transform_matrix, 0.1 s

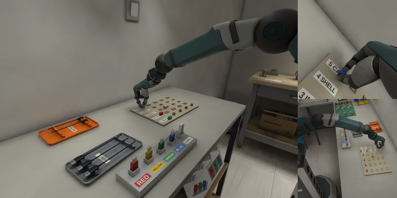R -14 -750 28, -11 0 -99, 3 -100 0, 0, tips 16 36 124, 16 56 125, 6 44 65. Base. Camera 542 -266 328, -73 -58 -35, -64 77 5
matrix: 0.994 0.029 -0.105 -0.014 0.029 -1.000 -0.002 -0.750 -0.105 -0.001 -0.994 0.028; gripper: 0.000; thumb: 0.016 0.036 0.124; index: 0.016 0.056 0.125; middle: 0.006 0.044 0.065
base: 0.000 0.000 0.000

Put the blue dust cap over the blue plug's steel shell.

matrix: 0.994 0.029 -0.104 -0.014 0.029 -1.000 -0.002 -0.750 -0.104 -0.001 -0.995 0.043; thumb: 0.016 0.042 0.122; index: 0.017 0.051 0.123
